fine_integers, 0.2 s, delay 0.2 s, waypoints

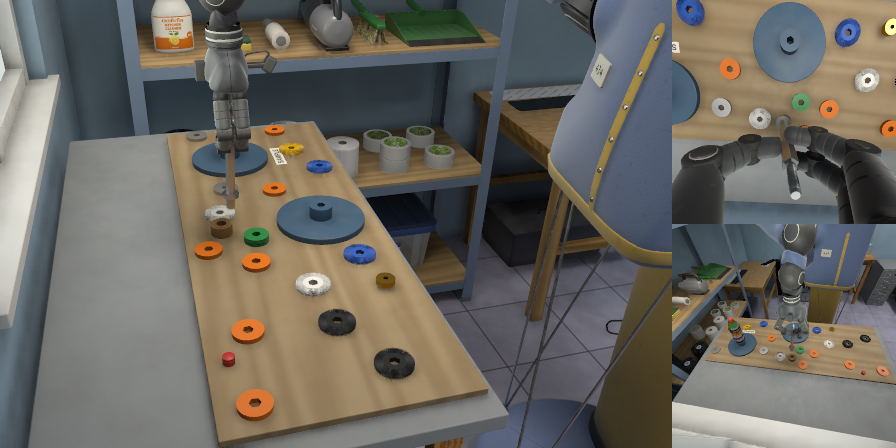R 778 -111 185, 1 1 -100, -16 99 1, 0, tips 0 -13 158, 15 9 160, -15 10 160. Base. Camera 731 975 668, -11 -85 -51, -99 12 2
77799,-11133,18453,-2553,31228,133,0,0,-1283,15849,1517,895,16008,-1517,976,16018,0,0,0

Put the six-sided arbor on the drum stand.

69477,-12296,18904,-2580,31306,115,0,0,-860,15604,1517,501,15809,-1517,545,15824,-1,-6,3
